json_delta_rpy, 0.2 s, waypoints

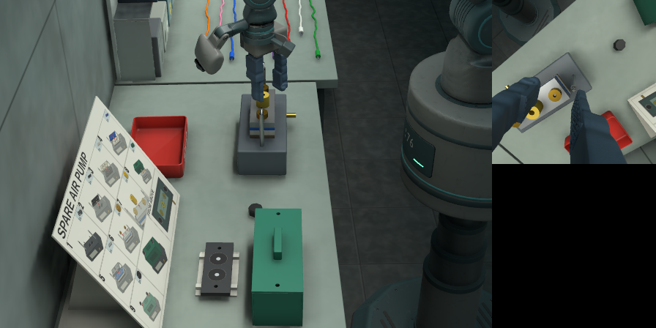R 515 -70 210, 0 1 -100, 94 33 0, 44. Camera 965 1348 1146, -22 -77 -60, -95 30 -2

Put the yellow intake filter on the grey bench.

{"arm": {"position": {"x": -11.7, "y": -61.9, "z": -19.4}, "rotation": {"roll": -0.4, "pitch": 0.2, "yaw": -24.7}}}
